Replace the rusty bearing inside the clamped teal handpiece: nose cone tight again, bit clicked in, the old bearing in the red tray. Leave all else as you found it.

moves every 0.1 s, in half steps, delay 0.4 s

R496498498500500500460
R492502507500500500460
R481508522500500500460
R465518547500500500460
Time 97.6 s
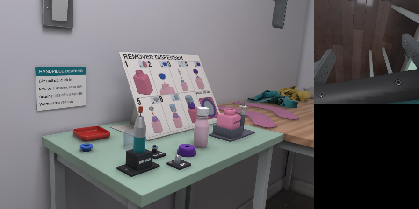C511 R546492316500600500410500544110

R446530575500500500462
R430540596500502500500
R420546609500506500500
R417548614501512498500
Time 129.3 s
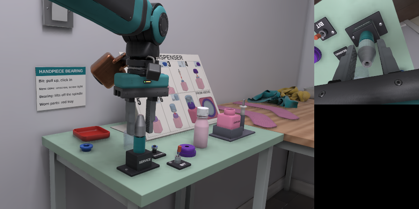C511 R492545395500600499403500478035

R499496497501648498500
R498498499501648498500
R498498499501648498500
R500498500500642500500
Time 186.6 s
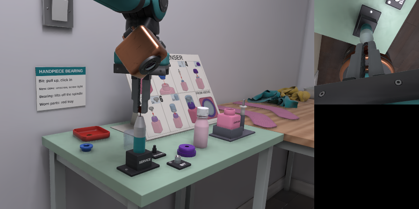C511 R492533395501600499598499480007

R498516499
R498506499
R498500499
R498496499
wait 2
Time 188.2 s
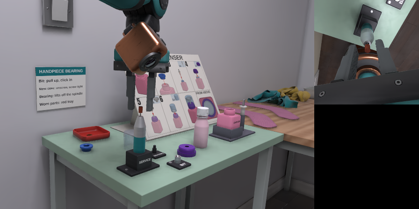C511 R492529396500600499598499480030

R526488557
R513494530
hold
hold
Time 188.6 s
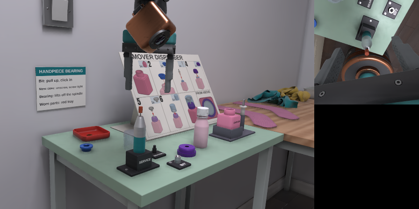C511 R497521406500600499598500480080

hold
hold
hold
hold
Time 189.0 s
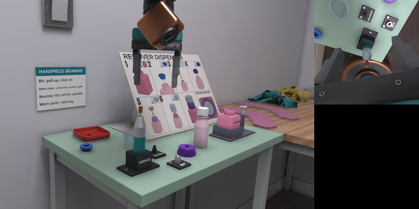C511 R500521412500600499598500480080

hold
hold
hold
hold
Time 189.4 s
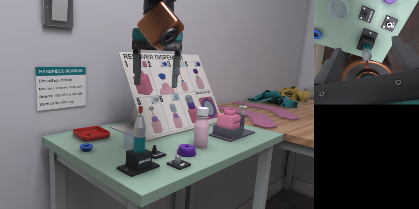C511 R500521412500600500598500480080

hold
hold
hold
hold
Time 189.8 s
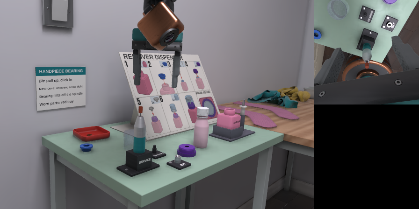C511 R500521412500600500598500480080

done
